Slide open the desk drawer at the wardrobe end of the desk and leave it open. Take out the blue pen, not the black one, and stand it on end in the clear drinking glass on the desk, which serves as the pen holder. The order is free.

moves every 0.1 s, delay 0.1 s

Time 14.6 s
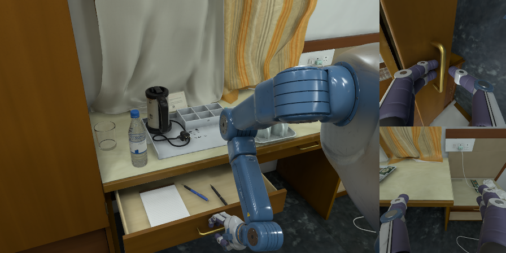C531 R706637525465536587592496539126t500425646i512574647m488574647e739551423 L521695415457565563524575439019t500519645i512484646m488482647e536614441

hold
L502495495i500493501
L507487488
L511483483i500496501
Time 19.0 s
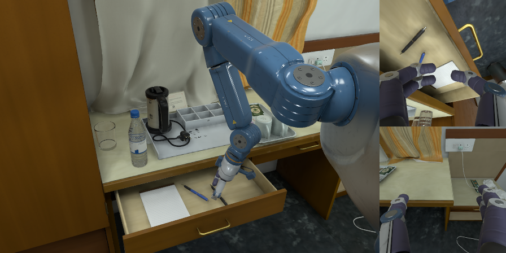C531 R706637525465536587592496539126t500425646i512574647m488574647e739551423 L521673438470595510470500405024t500522629i512481631m488481631e516544449

L487508522496514495500t500498500i500499500m500499500
L487510523496514495500
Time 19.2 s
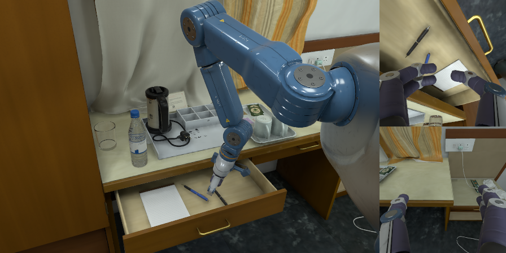C531 R705637525465536587592496539126t500425646i512574647m488574647e739551423 L518675443475596510460499408023t500522629i512482630m488481630e509543444

L487512524497514494500
L488513523497514494500
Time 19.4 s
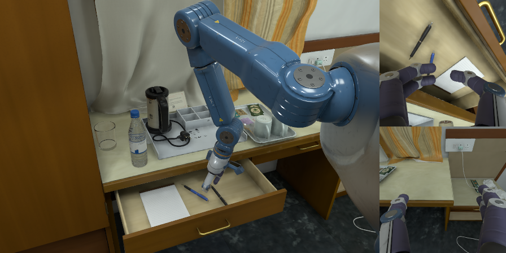C531 R705637525465536587592496539126t500425646i512574647m488574647e739551423 L516677449480597509451498413023t500521629i512481631m488481630e505543442

L489512521497513494500
L491510517497511495500
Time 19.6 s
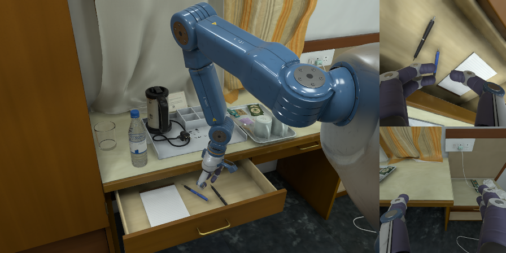C531 R706637525465536587592496539126t500425646i512574647m488574647e739551423 L514680454485599509442498418023t500520629i512480631m488481630e503544440

L494508510498508496500
L496505504499505498500
